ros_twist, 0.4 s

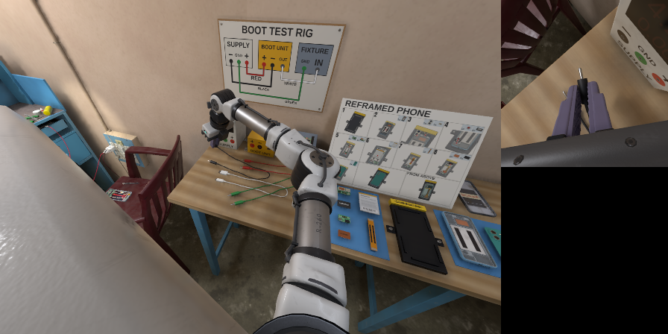R 669 561 75, 5 38 -92, 99 -16 -2, 10. Base. Camera 236 50 549, 59 44 -68, 60 -80 0

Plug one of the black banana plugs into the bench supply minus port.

twist: {linear: {x: -0.022, y: 0.045, z: 0.004}, angular: {x: -0.03, y: -0.09, z: -1.46}}
gripper: {position: 0.000}
cmd_vel: {linear: {x: 0.000, y: 0.000}, angular: {z: 0.000}}
